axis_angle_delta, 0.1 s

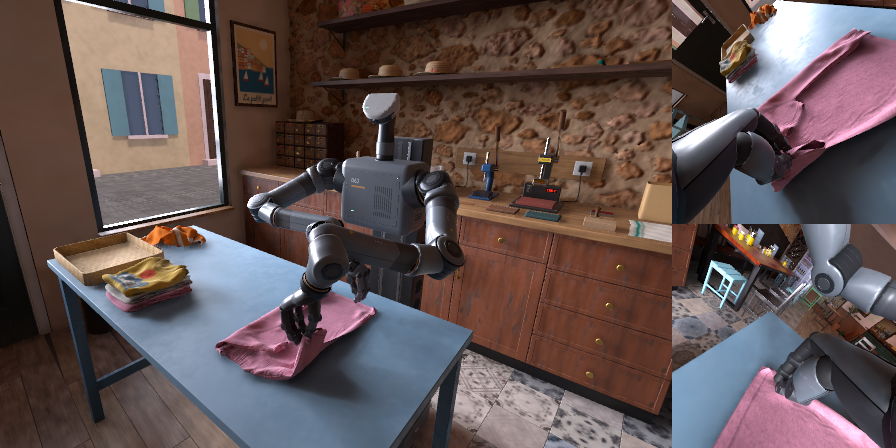R 358 119 52, 0 18 -98, -5 98 18, 0, tips 16 42 123, 24 52 125, 6 51 125, -13 51 121. L 637 163 86, 0 17 -99, -3 98 17, 0, tips 17 -44 120, 25 -58 125, 6 -57 124, -13 -52 121. Base. Camera 1138 623 562, -76 -58 -30, -61 79 2

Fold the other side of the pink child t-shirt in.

right position: 0.0 0.1 0.0; gripper: 0.0; thumb: 0.0 0.1 -0.1; index: 0.0 0.0 -0.1; middle: 0.0 0.1 0.0; ring: 0.0 0.2 0.0
left position: 0.0 0.0 0.0; thumb: 0.4 -2.4 -1.2; index: -0.2 2.0 -0.9; middle: 0.0 0.9 -0.4; ring: 0.0 0.0 0.0
base: 0.0 0.0 0.0
